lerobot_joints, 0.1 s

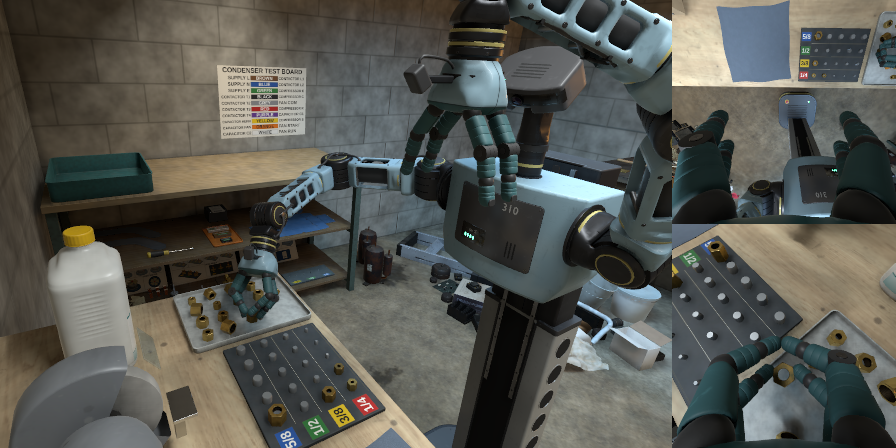R joints 81 63 -91 95 -79 44 -114, 580 -224 62, 41 49 -77, 76 -65 -1, 0, tips 19 -10 128, 19 5 126, -19 17 130, -19 -19 131. L joints 156 15 -132 60 -30 111 -59, 443 157 452, 0 0 -100, 0 -100 0, 112, tips 19 66 131, 19 -66 131, -19 -66 131, -19 66 131. Torso joints 714. Base. Camera 819 489 581, -49 -78 -38, -86 52 5
{"right_j1.pos": 81.2, "right_j2.pos": 63.3, "right_j3.pos": -90.9, "right_j4.pos": 95.4, "right_j5.pos": -79.1, "right_j6.pos": 44.1, "right_j7.pos": -114.4, "right_grip.pos": 0, "right_thumb_x.pos": 18.6, "right_thumb_y.pos": -9.7, "right_thumb_z.pos": 127.7, "right_index_x.pos": 18.6, "right_index_y.pos": 5.0, "right_index_z.pos": 126.4, "right_middle_x.pos": -18.6, "right_middle_y.pos": 16.9, "right_middle_z.pos": 130.5, "right_ring_x.pos": -18.6, "right_ring_y.pos": -18.7, "right_ring_z.pos": 130.5, "left_j1.pos": 156.0, "left_j2.pos": 15.3, "left_j3.pos": -132.4, "left_j4.pos": 59.6, "left_j5.pos": -29.8, "left_j6.pos": 111.2, "left_j7.pos": -58.9, "left_grip.pos": 100, "left_thumb_x.pos": 18.6, "left_thumb_y.pos": 66.1, "left_thumb_z.pos": 131.0, "left_index_x.pos": 18.6, "left_index_y.pos": -66.1, "left_index_z.pos": 131.0, "left_middle_x.pos": -18.6, "left_middle_y.pos": -66.1, "left_middle_z.pos": 131.0, "left_ring_x.pos": -18.6, "left_ring_y.pos": 66.1, "left_ring_z.pos": 131.0, "t1.pos": 713.6, "forward.pos": 0.0, "left.pos": 0.0, "turn_left.pos": 0.0}

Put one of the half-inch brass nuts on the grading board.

{"right_j1.pos": 84.7, "right_j2.pos": 57.3, "right_j3.pos": -93.3, "right_j4.pos": 101.4, "right_j5.pos": -94.6, "right_j6.pos": 43.0, "right_j7.pos": -89.1, "right_grip.pos": 17, "right_thumb_x.pos": 18.6, "right_thumb_y.pos": -17.2, "right_thumb_z.pos": 130.7, "right_index_x.pos": 18.6, "right_index_y.pos": 17.7, "right_index_z.pos": 130.8, "right_middle_x.pos": -18.6, "right_middle_y.pos": 17.6, "right_middle_z.pos": 131.2, "right_ring_x.pos": -18.6, "right_ring_y.pos": -17.5, "right_ring_z.pos": 131.4, "left_j1.pos": 155.9, "left_j2.pos": 15.3, "left_j3.pos": -132.4, "left_j4.pos": 59.5, "left_j5.pos": -29.8, "left_j6.pos": 111.2, "left_j7.pos": -59.0, "left_grip.pos": 100, "left_thumb_x.pos": 18.6, "left_thumb_y.pos": 66.1, "left_thumb_z.pos": 131.0, "left_index_x.pos": 18.6, "left_index_y.pos": -66.1, "left_index_z.pos": 131.0, "left_middle_x.pos": -18.6, "left_middle_y.pos": -66.1, "left_middle_z.pos": 131.0, "left_ring_x.pos": -18.6, "left_ring_y.pos": 66.1, "left_ring_z.pos": 131.0, "t1.pos": 713.5, "forward.pos": -0.1, "left.pos": 0.0, "turn_left.pos": 0.0}
